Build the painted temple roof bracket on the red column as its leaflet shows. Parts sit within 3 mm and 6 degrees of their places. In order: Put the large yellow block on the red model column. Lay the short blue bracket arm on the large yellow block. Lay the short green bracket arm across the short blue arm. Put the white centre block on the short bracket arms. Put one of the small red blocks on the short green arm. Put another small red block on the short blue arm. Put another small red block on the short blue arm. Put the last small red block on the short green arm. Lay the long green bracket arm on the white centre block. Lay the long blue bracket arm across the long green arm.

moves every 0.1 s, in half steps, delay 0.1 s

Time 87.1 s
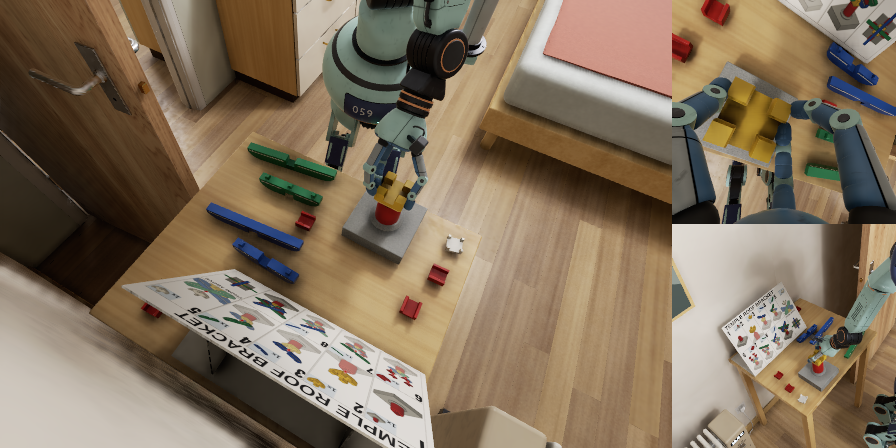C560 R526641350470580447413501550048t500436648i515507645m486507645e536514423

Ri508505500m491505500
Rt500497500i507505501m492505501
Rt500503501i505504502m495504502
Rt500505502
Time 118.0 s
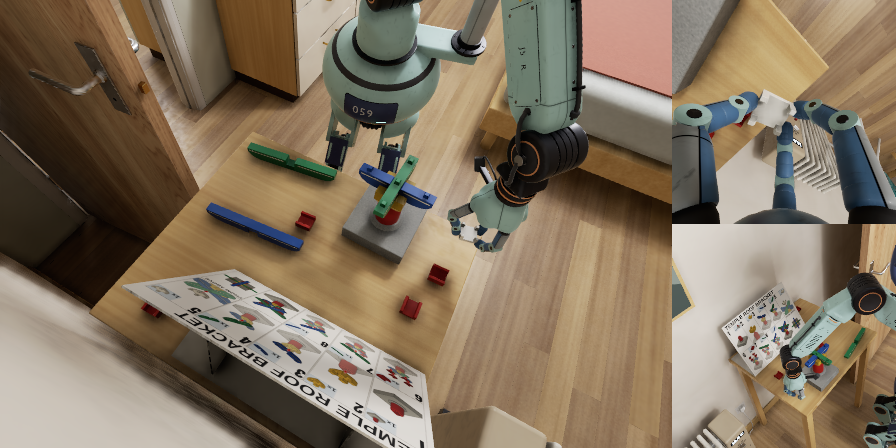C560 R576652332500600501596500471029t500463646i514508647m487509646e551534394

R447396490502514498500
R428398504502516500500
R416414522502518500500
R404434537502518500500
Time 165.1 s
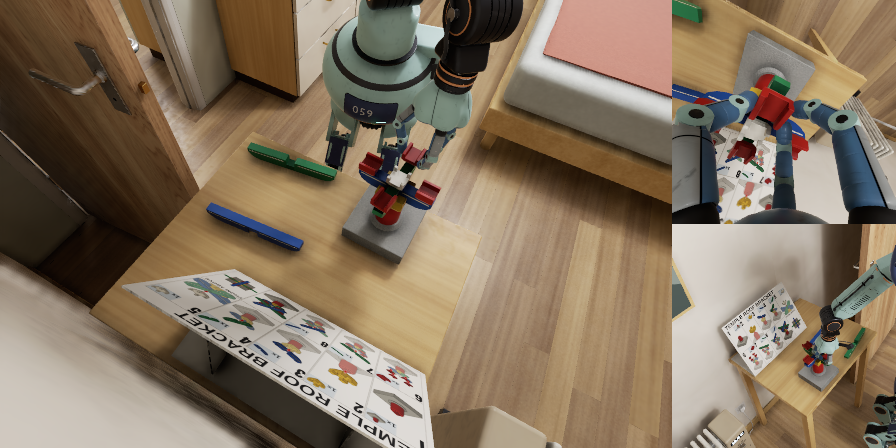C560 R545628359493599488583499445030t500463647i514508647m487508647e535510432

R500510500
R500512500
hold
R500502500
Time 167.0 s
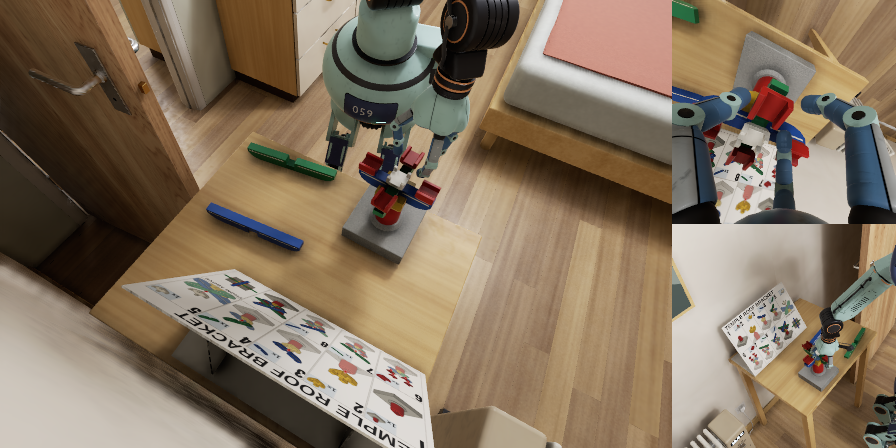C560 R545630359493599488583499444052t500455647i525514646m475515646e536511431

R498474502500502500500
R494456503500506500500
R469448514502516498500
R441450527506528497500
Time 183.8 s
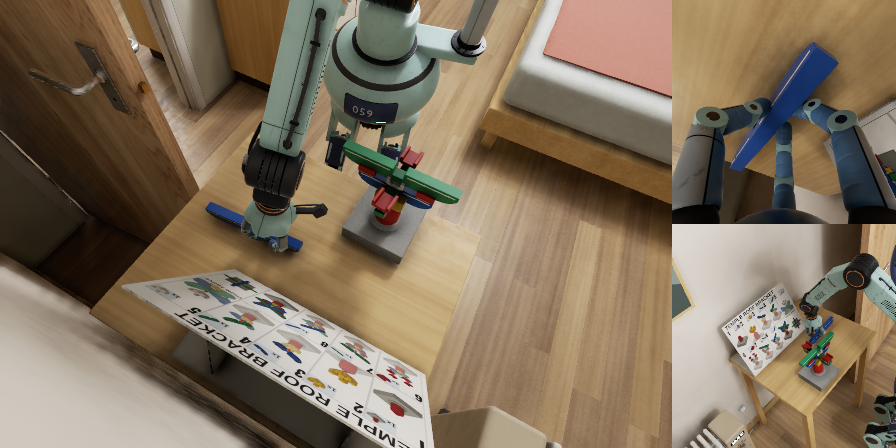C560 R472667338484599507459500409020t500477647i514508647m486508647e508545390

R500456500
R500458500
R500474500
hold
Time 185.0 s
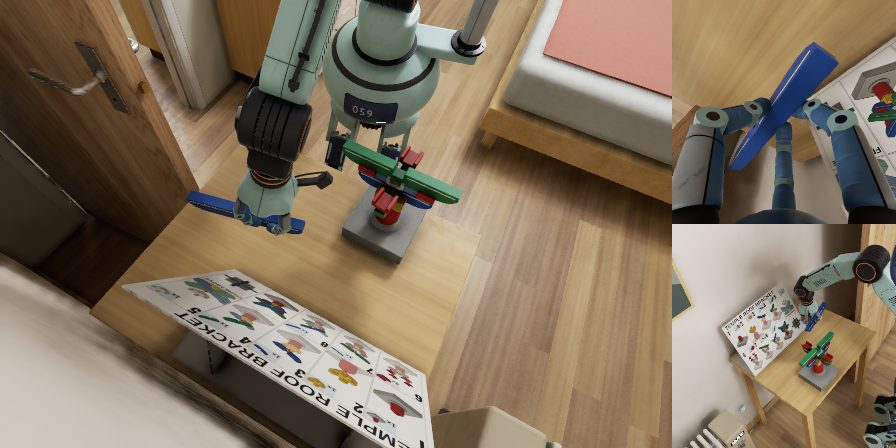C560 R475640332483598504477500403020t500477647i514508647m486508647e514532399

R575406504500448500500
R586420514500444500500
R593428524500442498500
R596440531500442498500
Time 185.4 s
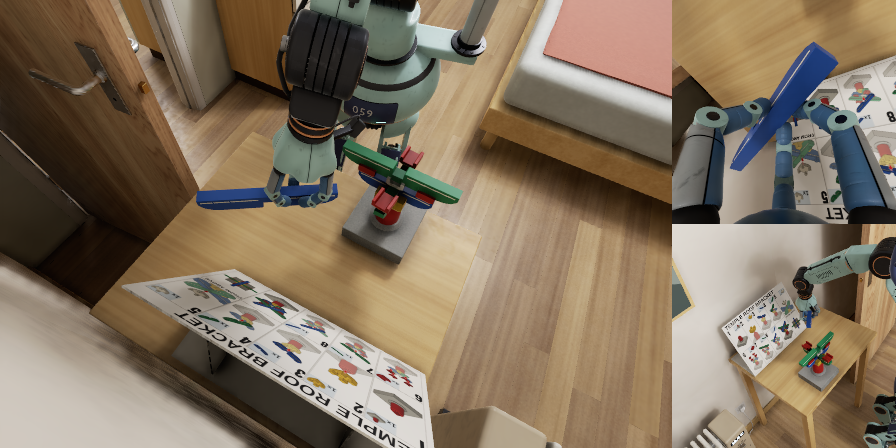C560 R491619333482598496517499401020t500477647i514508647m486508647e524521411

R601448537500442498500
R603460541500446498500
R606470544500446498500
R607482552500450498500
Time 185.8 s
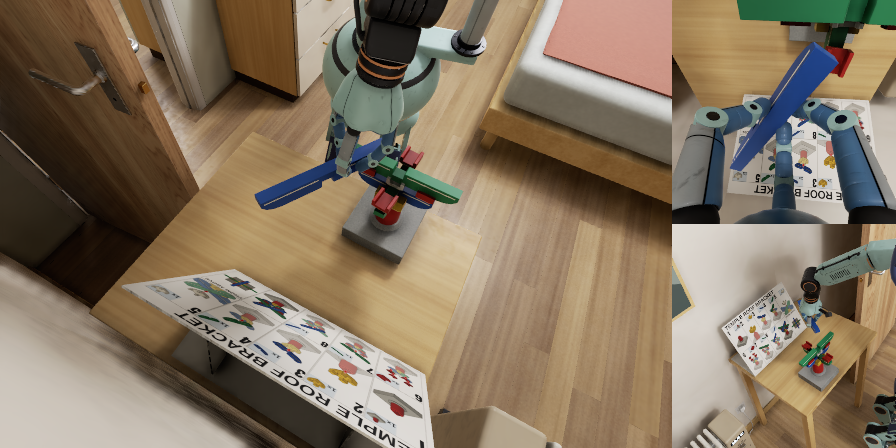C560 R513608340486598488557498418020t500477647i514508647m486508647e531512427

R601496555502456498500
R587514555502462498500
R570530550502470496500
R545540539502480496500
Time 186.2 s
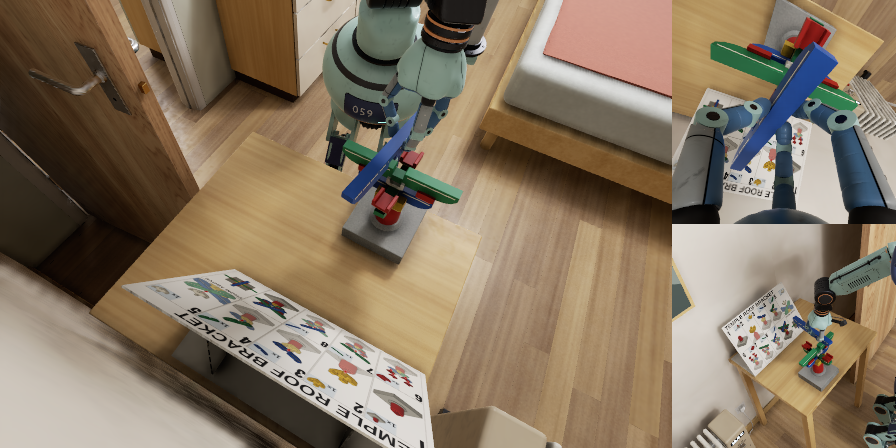C560 R535606352491598484582498442020t500477647i514508647m486508647e533508441

R521542524500490498500
R507528509
hold
hold
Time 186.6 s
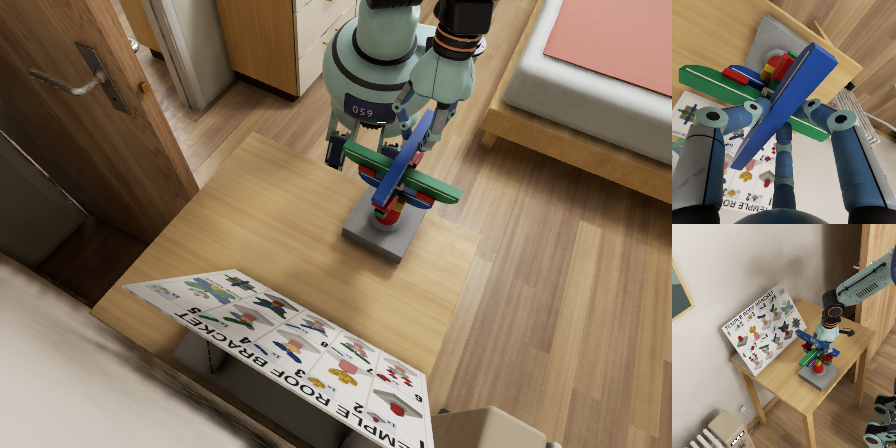C560 R542614358494598483587497451020t500477647i514508647m486508647e533508442

hold
R498506500500498498500
R496512498
R496512498
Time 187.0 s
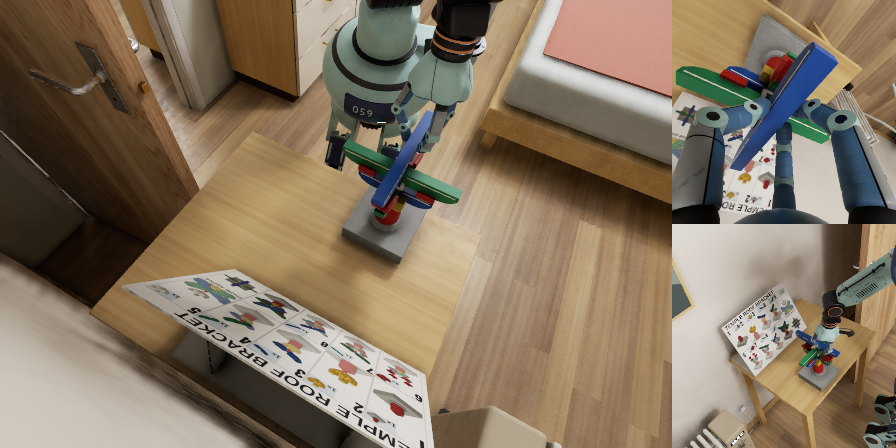C560 R541615358495598483587496451020t500477647i514508647m486508647e533508442

R500508500
R500506500
R500508500
R500512500
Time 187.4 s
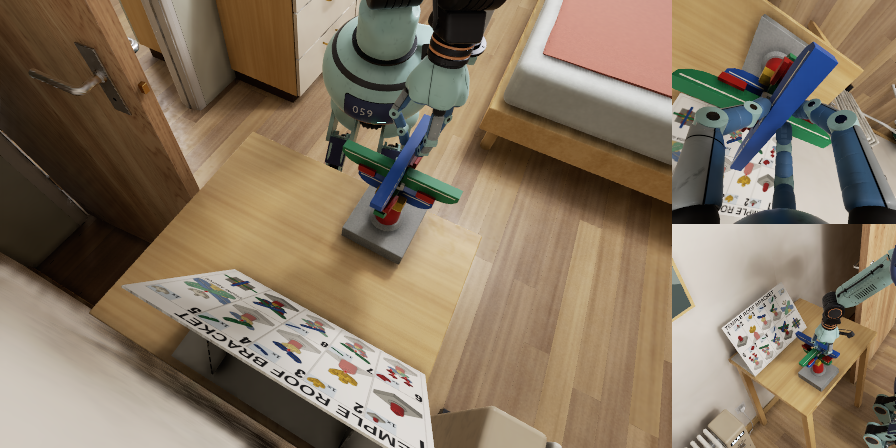C560 R541617358495598483587496451020t500477647i514508647m486508647e534508441

R500514500
R500514500
R500514500
R500516500
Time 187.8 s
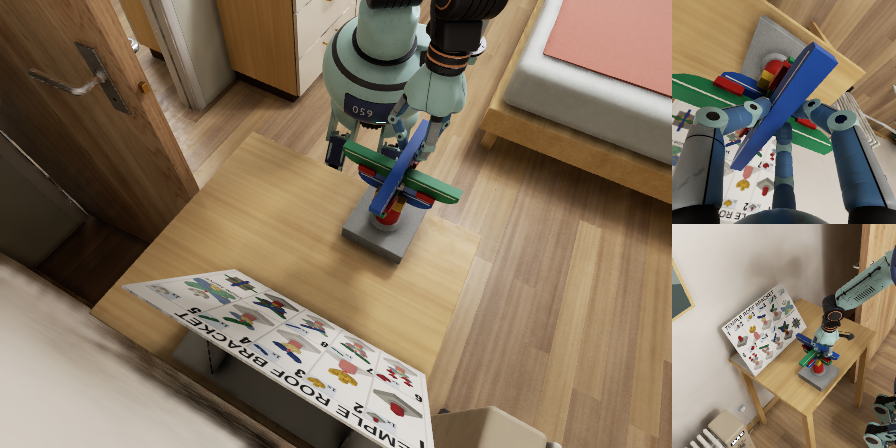C560 R541620358495598483587496451020t500477647i514508647m486508647e534509439

R500516502
R500516500
R500514500
R500514500t500502500i499500499m500499500
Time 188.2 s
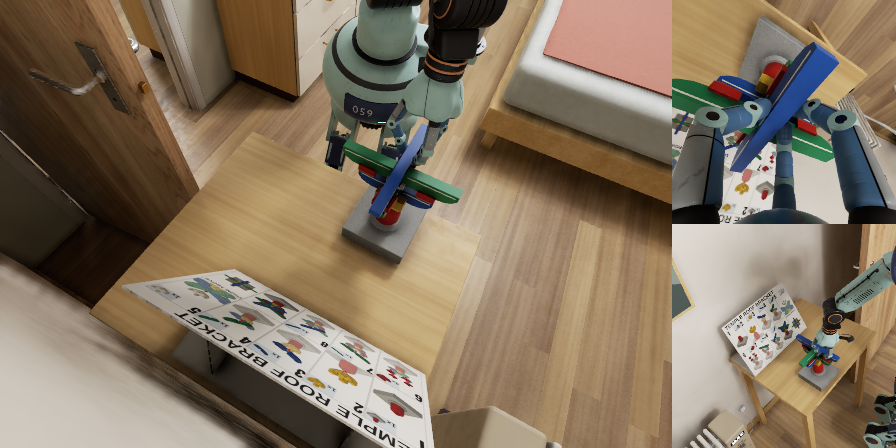C560 R541623358495598483587496451020t500478646i514508647m487508647e534509437

Rt500504501i499500498
Rt500506500m500498500
Rt500509499i499498497m500497500
Rt500496500i507503499m492502500
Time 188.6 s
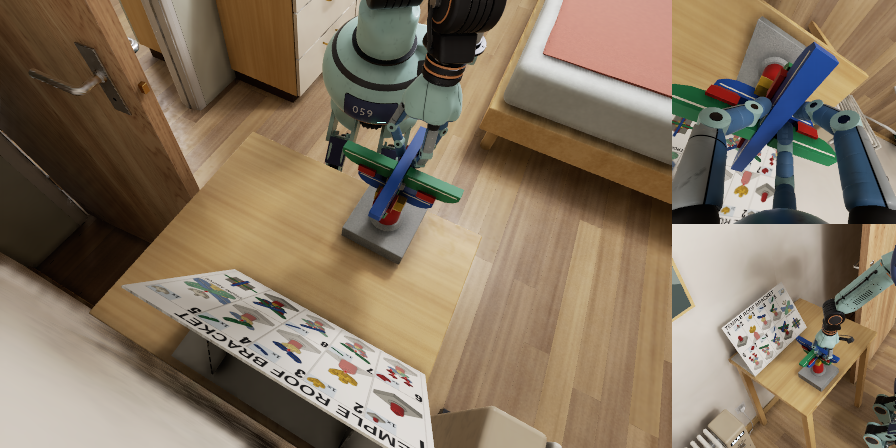C560 R541625358495598483587496451021t500477648i514510646m486509647e534509436

Rt500488499i508503499m492502499
Rt500490497i509503499m492502498
Rt500490499i505503501m494503500
Rt500499501i501501502m499502501
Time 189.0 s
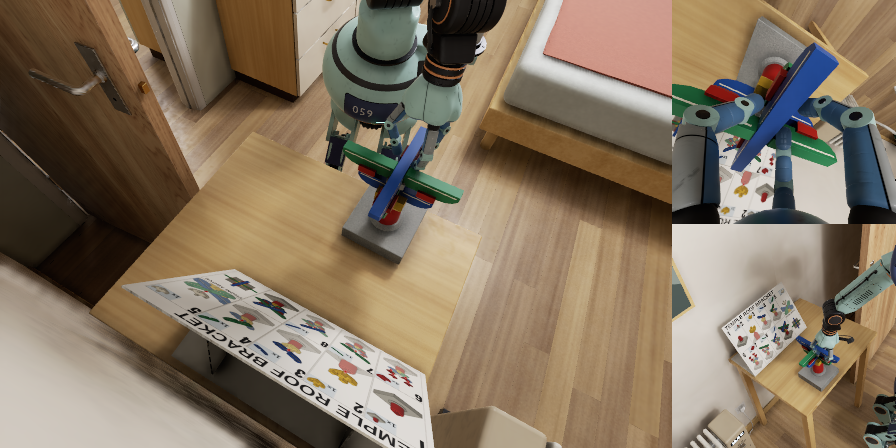C560 R541625358495598483587496451038t500468646i521513645m479511646e534509436

Rt500502501i499500502m500503502
Rt500504501i498499501m503503503
Rm504502502
Rm504500501
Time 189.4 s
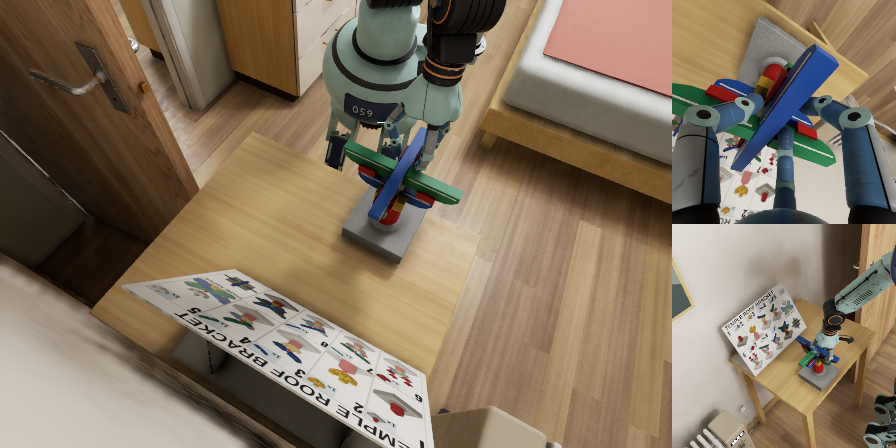C560 R541625358495598483587496451038t500468648i521513647m480515648e534509436

Rt500501500m500498499
Rt500502499m498498498
Rm497498498
hold
Ri501499500
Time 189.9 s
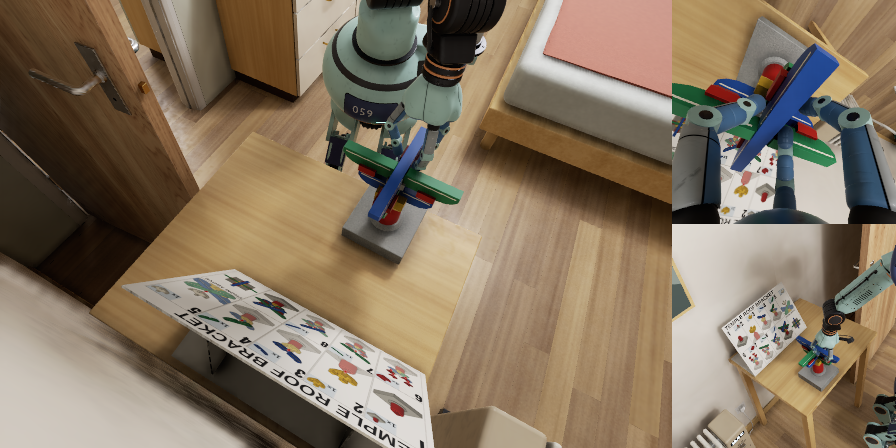C560 R541625358495598483587496451035t500471647i521513647m481513647e534509436

R500496500t500501500m499500500
R502492498
R502478498
R502464500500502498500
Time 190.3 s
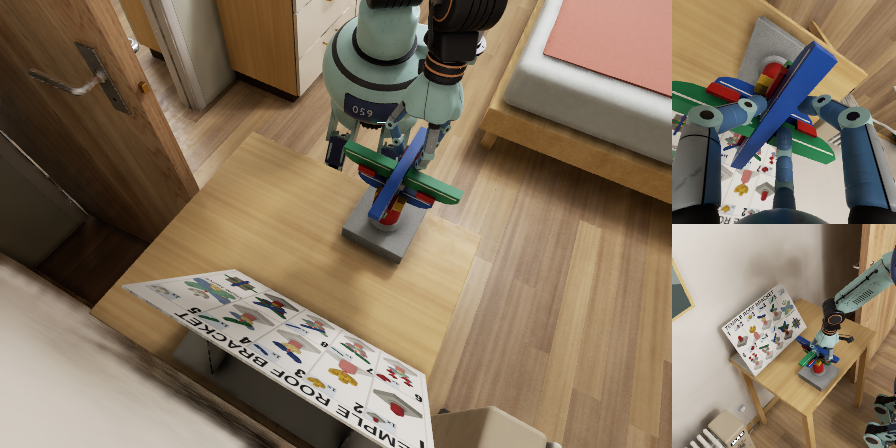C560 R541623357495598483587496451035t500472647i522512647m479512647e534509436

R504444504495510494500
R507426507493518491500
R516412514490526485500
R526404519486534481500
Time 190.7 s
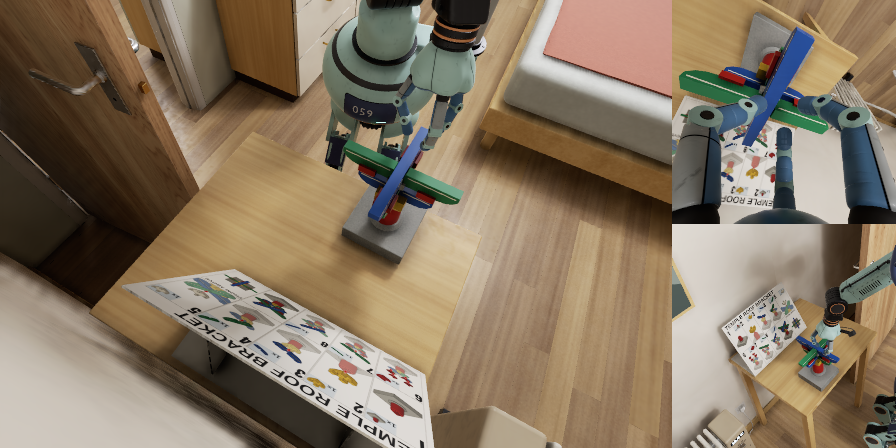C560 R543609358499598479581489443035t500472647i522512647m479512647e533507445

R531412523486534481500
R533422524486528485500
R532448520491518491500
R528466517493512493500
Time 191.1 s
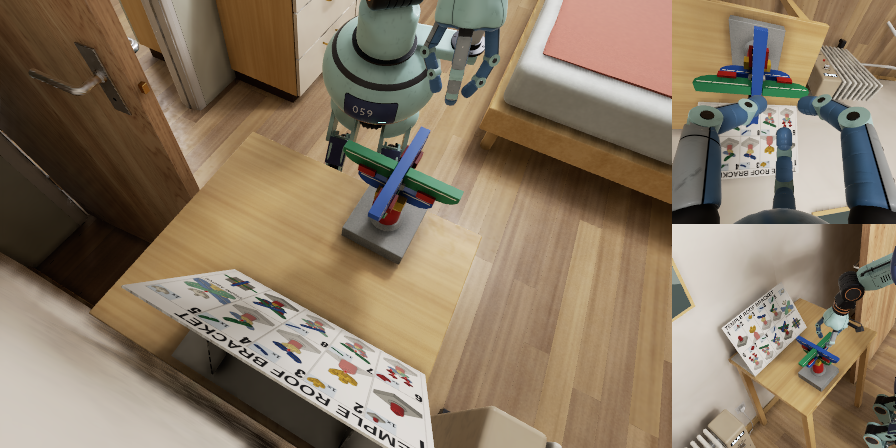C560 R550591363504595468564473428035t500472647i522512647m479512647e530507463

R515484510
hold
hold
hold
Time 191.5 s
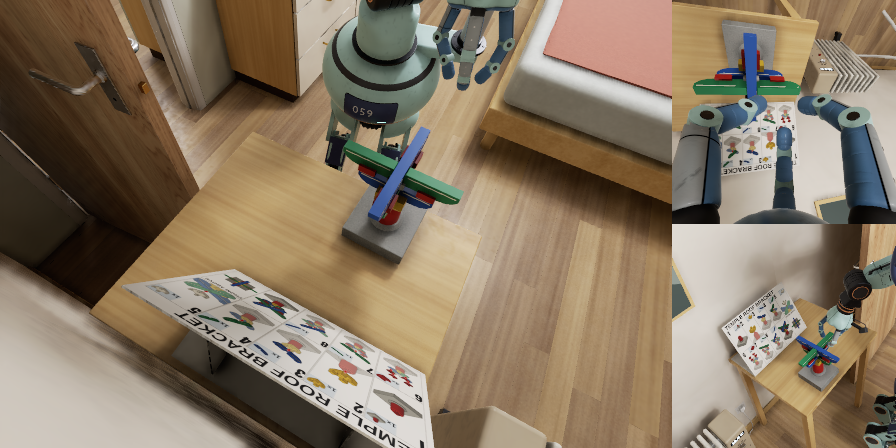C560 R553588365505594466561470427035t500472647i522512647m479512647e527507468

Rt500482500i510506500m489506500
Rt500476502i516510503m484509503
Rt500476501i516510503m484509503
Rt500485501i516510502m483509502
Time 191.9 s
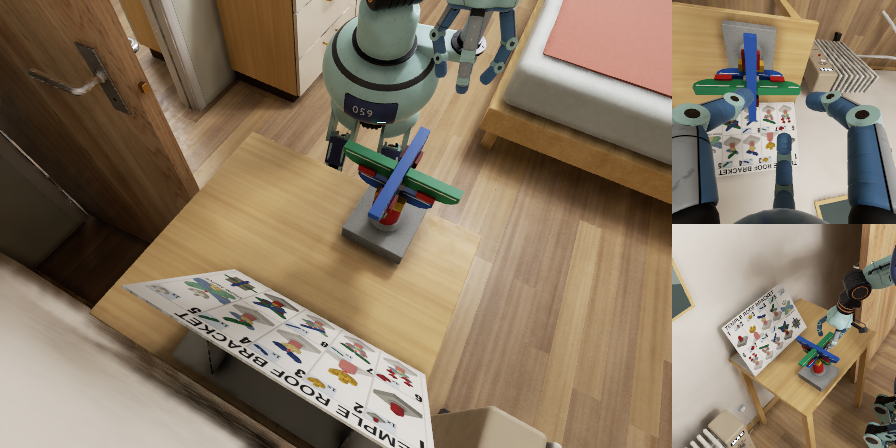C560 R553588365505594466561470427065t500453648i532519649m468519648e527507468

Rt500489500i517510500m483510500
Rt500491501i517510499m483510499
Rt500492500i515509498m485508498
Rt500493500i512507498m489506499
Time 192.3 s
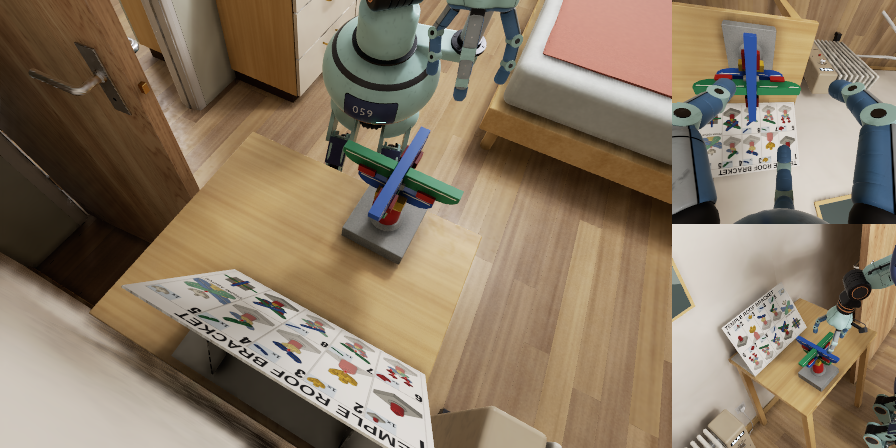C560 R553588365505594466561470427106t500438649i552530650m448530649e527507468

Rt500492500i509505499m492505499
Rt500493500i506503500m494504500
Rt500493499i506503499m494503499
Rt500493499i506503499m494503499
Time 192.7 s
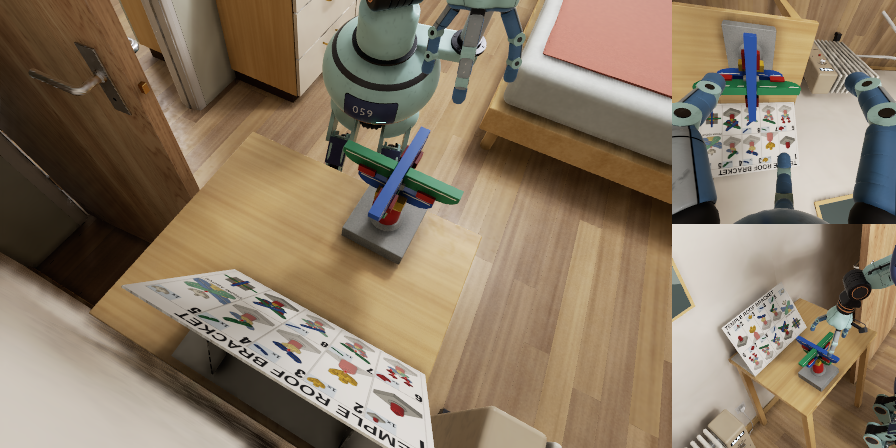C560 R553588365505594466561470427129t500428649i563537648m437536648e527507468

Rt500493499i506503499m494503499
Rt500494498i505503499m495503499
Rt500496498m496502499
hold
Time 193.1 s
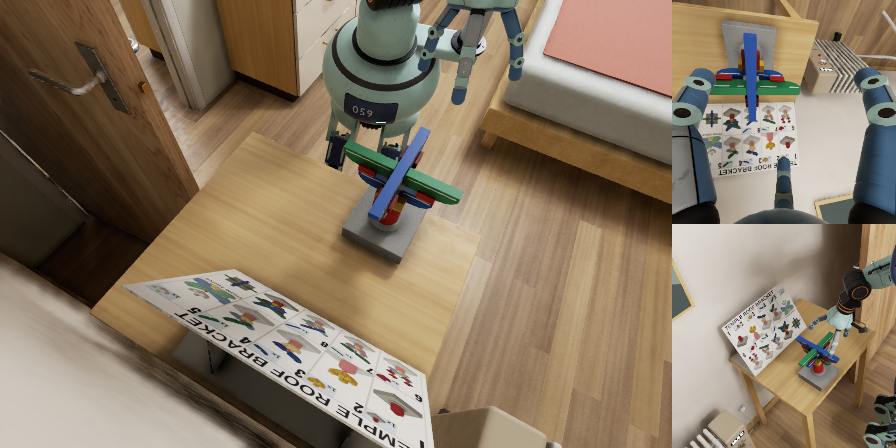C560 R553588365505594466561470427142t500420647i571540647m430540647e527507468

Rm499501500
Rt500499500
hold
hold
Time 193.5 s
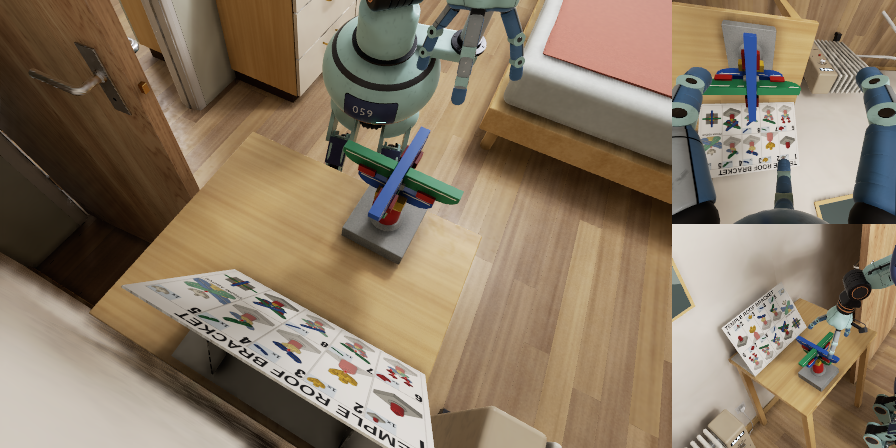C560 R553588365505594466561470427142t500418646i571541647m429541647e527507468

hold
hold
hold
hold
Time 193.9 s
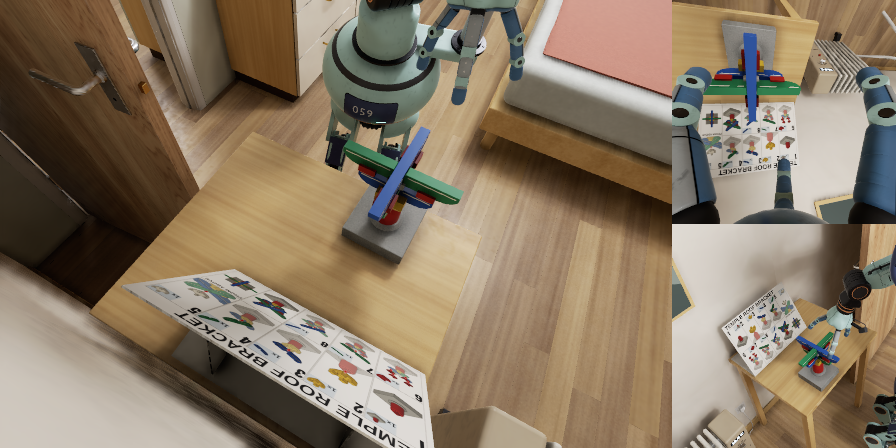C560 R553588365505594466561470427142t500418646i571541647m429541647e527507468

done
